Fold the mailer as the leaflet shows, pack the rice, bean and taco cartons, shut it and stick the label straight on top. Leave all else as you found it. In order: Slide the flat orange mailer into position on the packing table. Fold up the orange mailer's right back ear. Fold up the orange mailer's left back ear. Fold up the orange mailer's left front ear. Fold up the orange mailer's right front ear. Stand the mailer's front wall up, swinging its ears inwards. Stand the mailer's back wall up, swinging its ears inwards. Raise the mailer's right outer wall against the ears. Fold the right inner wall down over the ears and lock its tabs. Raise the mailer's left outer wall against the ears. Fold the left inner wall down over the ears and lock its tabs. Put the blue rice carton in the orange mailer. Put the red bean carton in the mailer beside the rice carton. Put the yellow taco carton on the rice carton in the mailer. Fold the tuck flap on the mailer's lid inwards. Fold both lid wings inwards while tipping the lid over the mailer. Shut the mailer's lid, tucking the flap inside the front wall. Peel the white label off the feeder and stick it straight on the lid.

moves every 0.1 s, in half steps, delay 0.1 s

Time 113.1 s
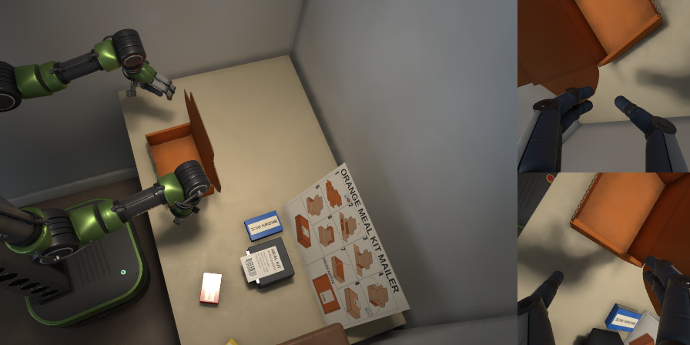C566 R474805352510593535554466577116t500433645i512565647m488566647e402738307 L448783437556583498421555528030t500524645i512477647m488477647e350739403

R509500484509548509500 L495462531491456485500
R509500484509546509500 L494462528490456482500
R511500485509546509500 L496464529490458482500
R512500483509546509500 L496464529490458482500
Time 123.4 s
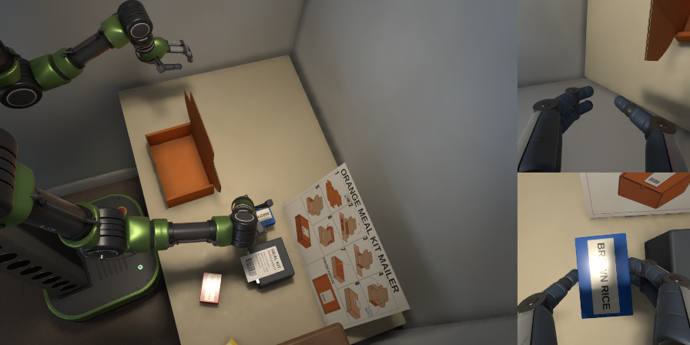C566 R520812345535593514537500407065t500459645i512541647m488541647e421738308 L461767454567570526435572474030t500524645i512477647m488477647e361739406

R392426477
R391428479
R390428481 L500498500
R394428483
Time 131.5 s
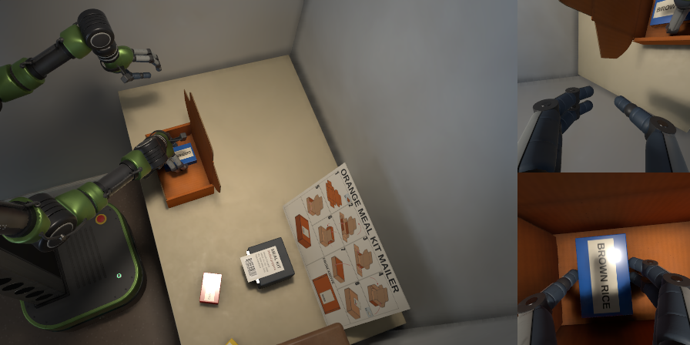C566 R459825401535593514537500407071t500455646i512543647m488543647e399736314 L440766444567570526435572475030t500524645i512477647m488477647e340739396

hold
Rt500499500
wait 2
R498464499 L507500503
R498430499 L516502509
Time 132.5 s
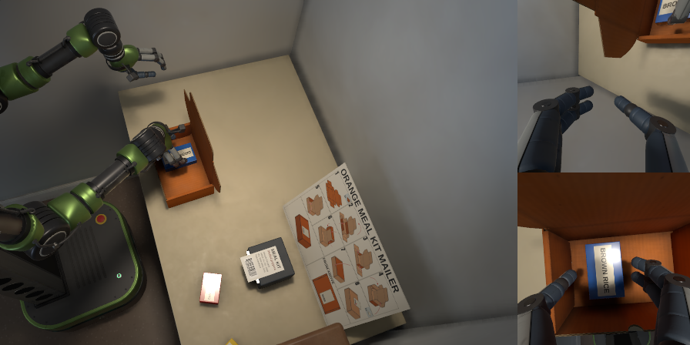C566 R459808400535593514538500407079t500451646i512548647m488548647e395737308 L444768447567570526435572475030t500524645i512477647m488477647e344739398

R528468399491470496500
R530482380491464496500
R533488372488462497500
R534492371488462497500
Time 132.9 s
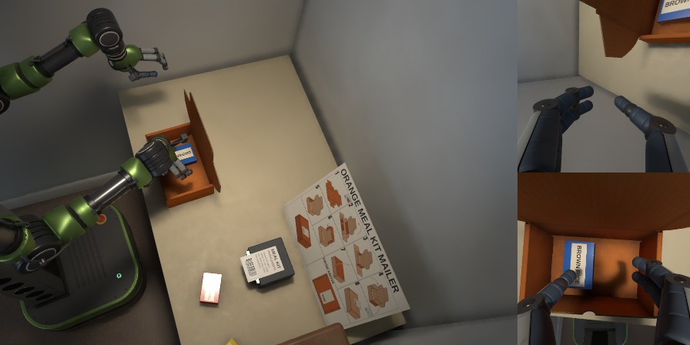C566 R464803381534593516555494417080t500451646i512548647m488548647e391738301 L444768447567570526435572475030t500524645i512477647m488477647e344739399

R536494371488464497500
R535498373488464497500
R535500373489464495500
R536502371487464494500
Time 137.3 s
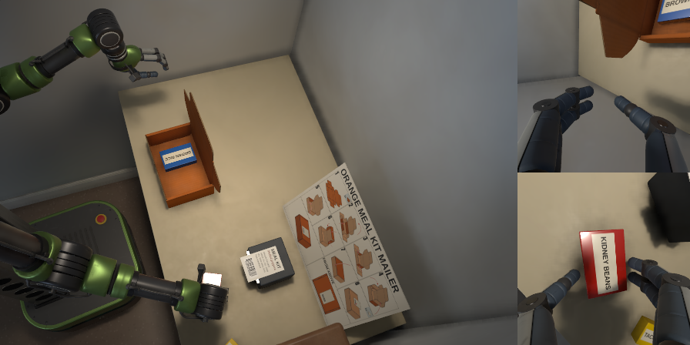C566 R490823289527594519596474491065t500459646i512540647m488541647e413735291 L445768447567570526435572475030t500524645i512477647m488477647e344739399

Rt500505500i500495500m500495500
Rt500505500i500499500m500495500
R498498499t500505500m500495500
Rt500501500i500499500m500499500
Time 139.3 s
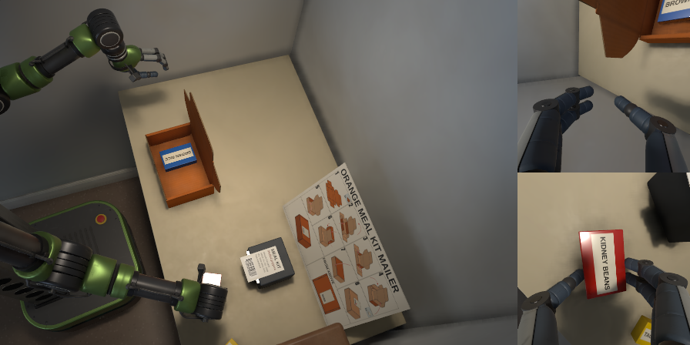C566 R490820289527594519596475490053t500465645i512536646m488535646e411735291 L445768447567570526435572475030t500524645i512477647m488477647e344739399

R484430580500528500500
R480446612500536500500
R479456624501540498500
R478462628501542498500
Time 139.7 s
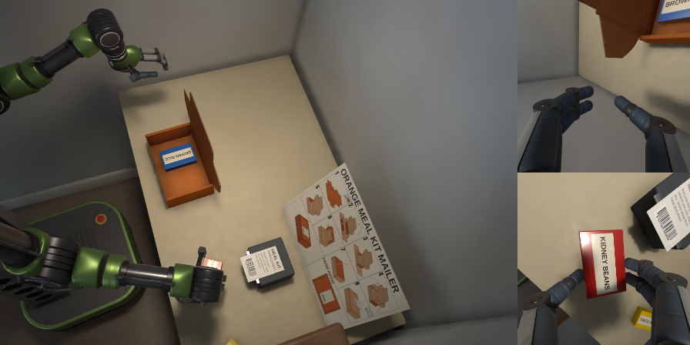C566 R488809302530595513593474475053t500465645i512536646m488535646e402737295 L445768447567570526435572475030t500524645i512477647m488477647e344739399

R475468629503542499500
R473470628502542501500
R471472627502542501500
R469474628503542499500
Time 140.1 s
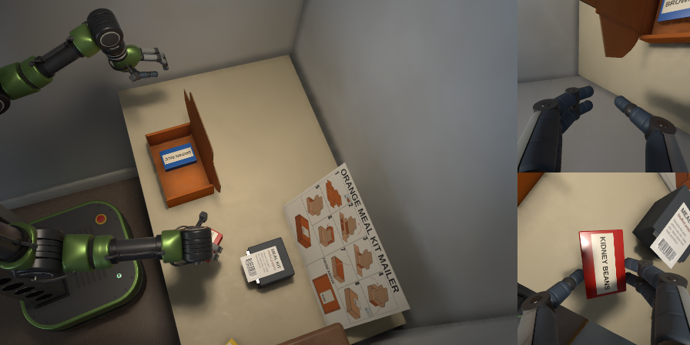C566 R485803324532595505584474453053t500465645i512536646m488535646e396738298 L445768447567570526435572475030t500524645i512477647m488477647e344739399

R467476628503542499500
R464480629503544499500
R462482628503544499500
R459486626503544499500
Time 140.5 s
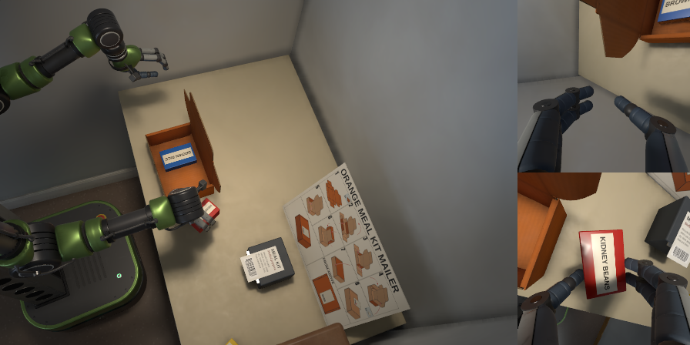C566 R479800346533594497569474433053t500465645i512536646m488535646e395738300 L445768447567570526435572475030t500524645i512477647m488477647e344739399

R457488625503544499500
R455490625501544498500
R454494622502544501500
R460500603502536501500
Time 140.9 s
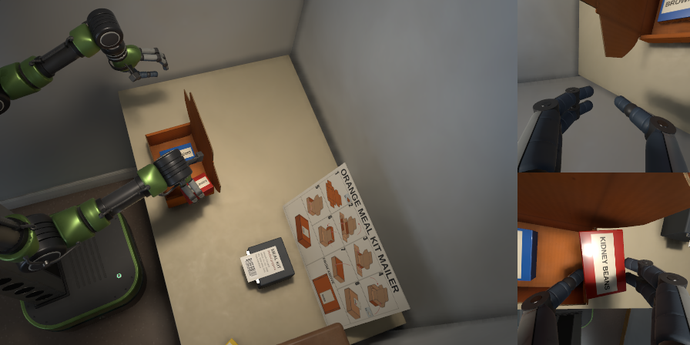C566 R472798367531594488549473417053t500465645i512536646m488535646e397738306 L445768447567570526435572475030t500524645i512477647m488477647e344739399

R469506578502528501500
R480508544503516499500
R489504519
hold
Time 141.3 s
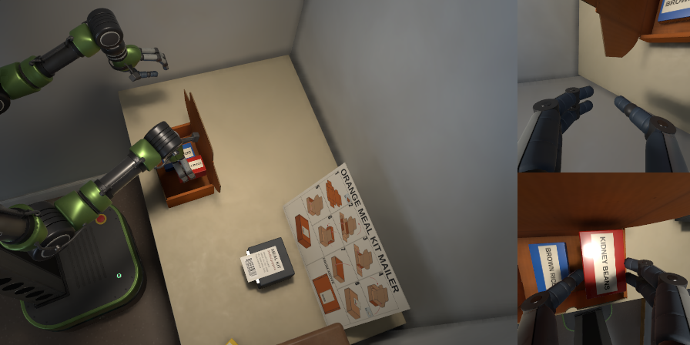C566 R467799380529594484536474410053t500465645i512536646m488535646e398737310 L445769447567570526435572475030t500524645i512477647m488477647e344739399

hold
hold
hold
hold
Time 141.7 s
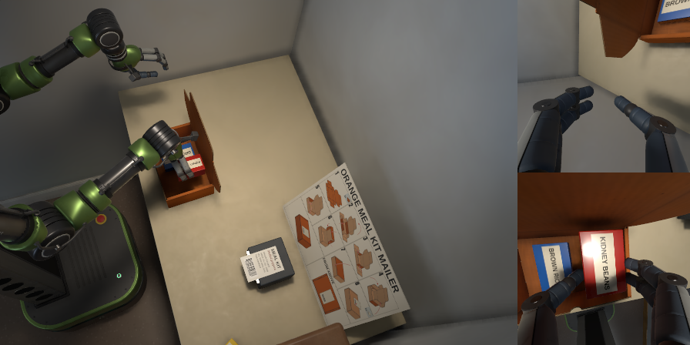C566 R467799380529594485536474410053t500465645i512536646m488535646e398737310 L445768447567570526435572475030t500524645i512477647m488477647e344739399

R499498497 L498498499
R500498496
hold
R499498497
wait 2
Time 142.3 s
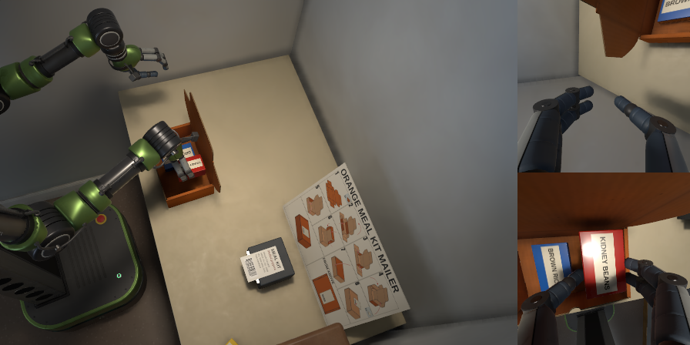C566 R467799380529594485536474410053t500465645i512536646m488535646e398737310 L444768447567570526435572475030t500524645i512477647m488477647e344739399

R498526499
R498552499
R499576497
R498580499
R499578497
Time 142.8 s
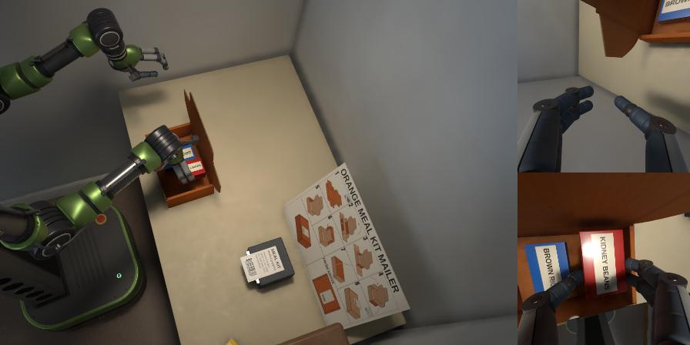C566 R467808380529594484536474410053t500465645i512536646m488535646e399736311 L444768447567570526435572475030t500524645i512477647m488477647e344739399

R496570498
R497554497
R498538499t500507499i500495499m500495499
R498520499500500500500t500502500i500498500m500498500
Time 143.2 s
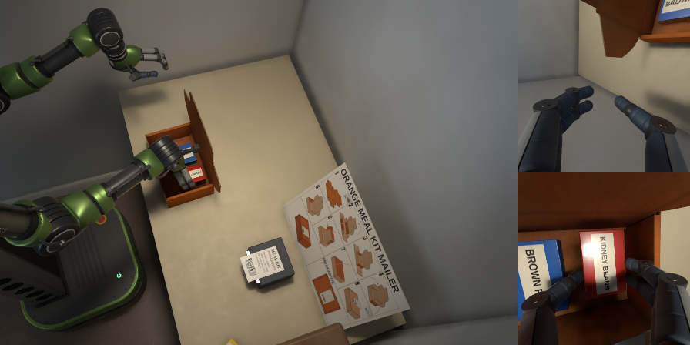C566 R467820380529594484536474410053t500465645i512536646m488535646e401736313 L445768447567570526435572475030t500524645i512477647m488477647e344739399

Rt500499500i500501500m500501500
Rt500498500i500502500m500502500
Rt500497500i500503500m500503500
Rt500496500i500504500m500504500
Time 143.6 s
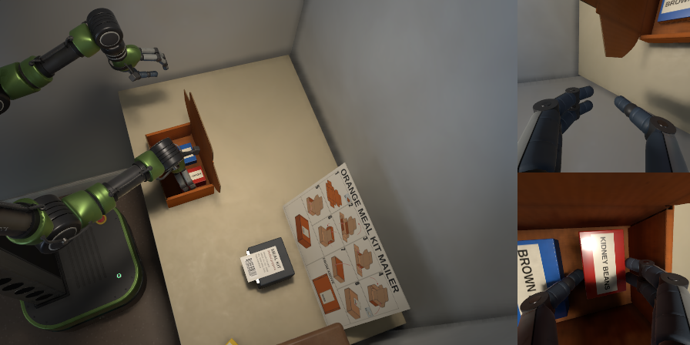C566 R467822380529594484536474410058t500462645i512538646m488537647e402736313 L444768447567570526435572475030t500524645i512477647m488477647e344739399

Ri500503500
Ri500501500
hold
Rt500499500
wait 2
R499470497
R499440497
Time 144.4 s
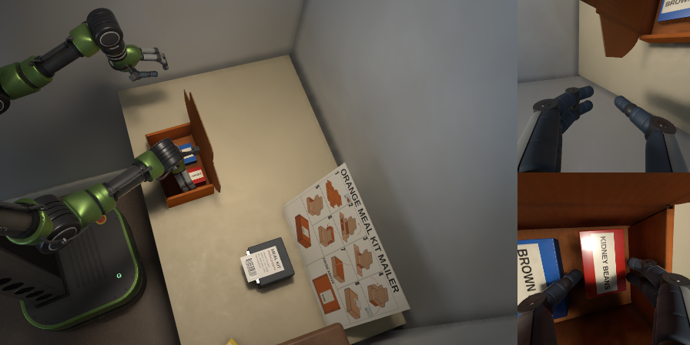C566 R467822380529594484536474410064t500459645i512541646m488540647e401736313 L444768447567570526435572475030t500524645i512477647m488477647e344739399

R498416499
R501412494500502500500t500497500i500502500m500503500
R510428463502510496500
R522448427503518493500i500502500
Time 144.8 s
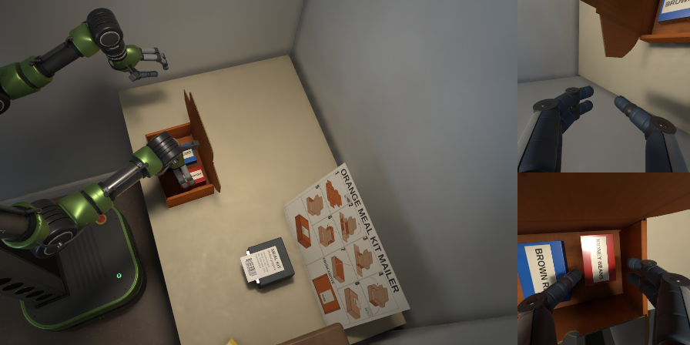C566 R467809379529594484535474410067t500458645i512541646m488541647e398737310 L444768447567570526435572475030t500524645i512477647m488477647e344739399

R530470393504526491500
R535482378505530489500
R537490370504534486500
R537494368504534486500
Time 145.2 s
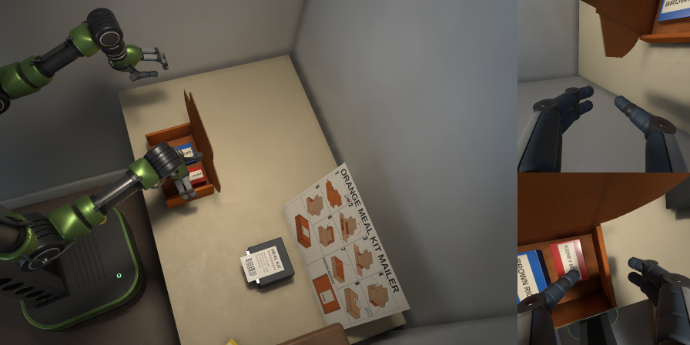C566 R473804362531593483520476405069t500456645i512542646m488542647e391739300 L444768447567570526435572475030t500524645i512477647m488477647e344739399

R537496368504534486500
R539496369504534486500
R539498369504534486500
R539500369504534486500
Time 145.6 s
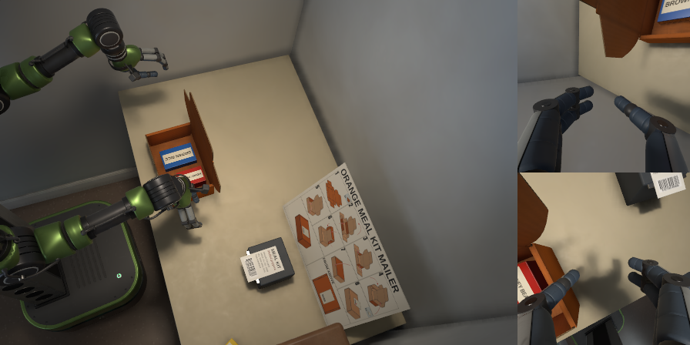C566 R479803340534592479499478402069t500456645i512542646m488543647e383739295 L444768447567570526435572475030t500524645i512477647m488477647e344739399

R537504368505534485500
R537506368505534485500
R537508368504534486500
R538510370504532486500
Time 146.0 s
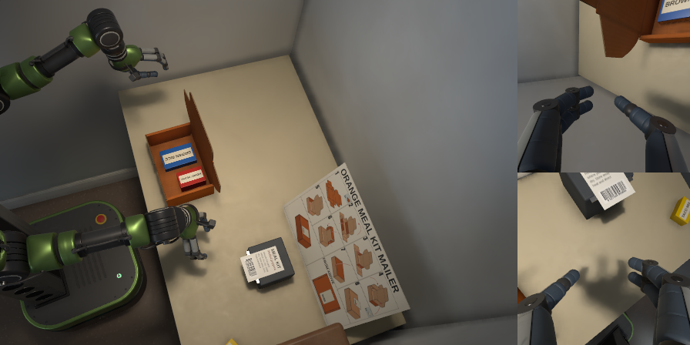C566 R486804317537590475478482404069t500456645i512542646m488543647e378739294 L445768447567570526435572475030t500524645i512477647m488477647e344739399

R538512370504532486500
R538514370504534486500
R538518370506534487500
R538520370506534487500
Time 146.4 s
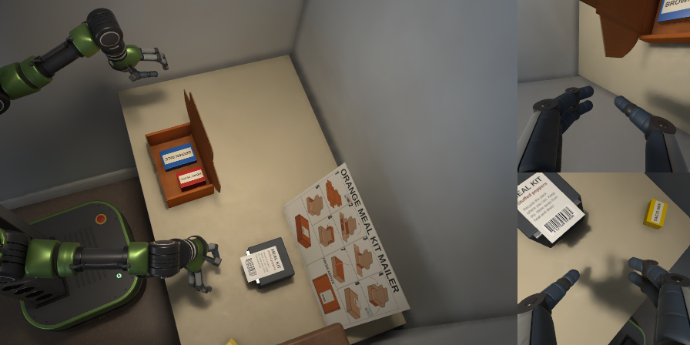C566 R493806295538588471459488410069t500456645i512542646m488543647e380739296 L445768447567570526435572475030t500524645i512477647m488477647e344739399

R538522370506532487500
R538520370504534486500
R538522370503534488500
R536524376503532488500
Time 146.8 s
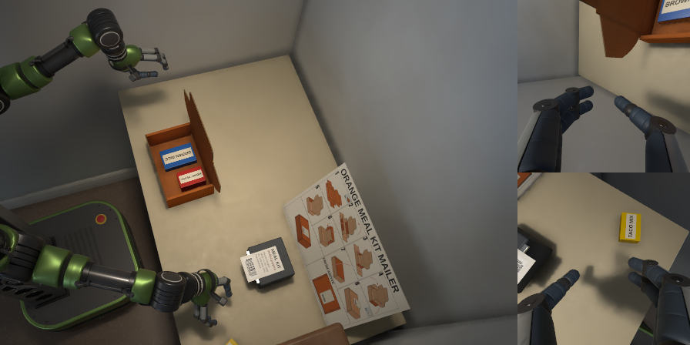C566 R500810273538586466441495419069t500456645i512542646m488543647e388739295 L445768447567570526435572475030t500524645i512477647m488477647e344739399

R532526394502526490500
R524526421503520493500
R514516454
hold
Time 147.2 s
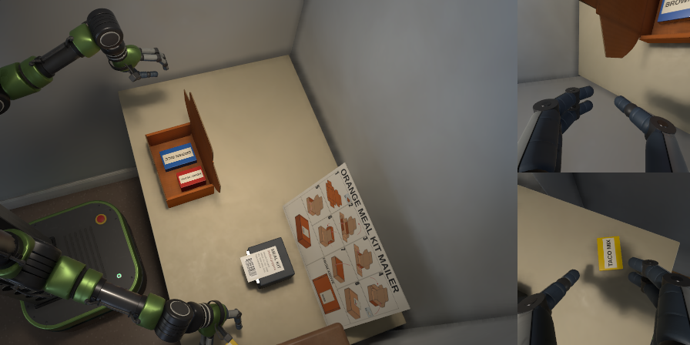C566 R506814255537585463430500429069t500456645i512542646m488543647e396738292 L445768447567570526435572475030t500524645i512477647m488477647e344739399

hold
R497498501498500499500
hold
hold
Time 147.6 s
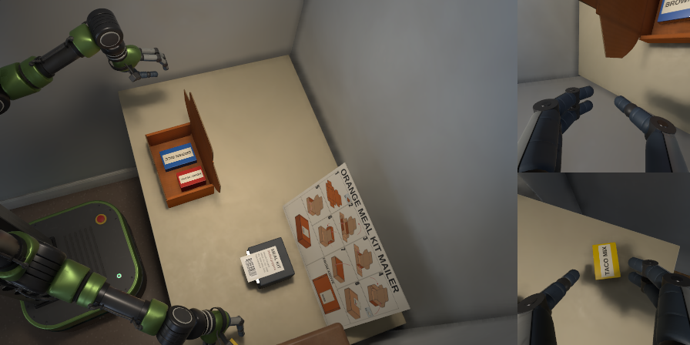C566 R506815254537585462429500430069t500456645i512542646m488543647e397738291 L445768447567570526435572475030t500524645i512477647m488477647e344739399

R506524487500496500500
R513548475500492500500
R519560467
R521554472
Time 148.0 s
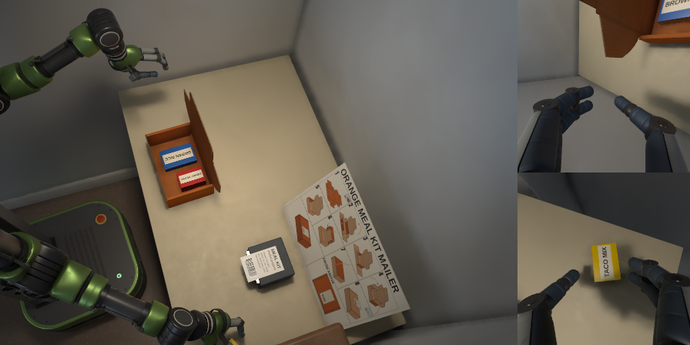C566 R507820252538585463431500428069t500456645i512542646m488543647e402737289 L444768447567570526435572475030t500524645i512477647m488477647e344739399

R514536482
hold
R499502497
Rt500505500i500496500m500496500
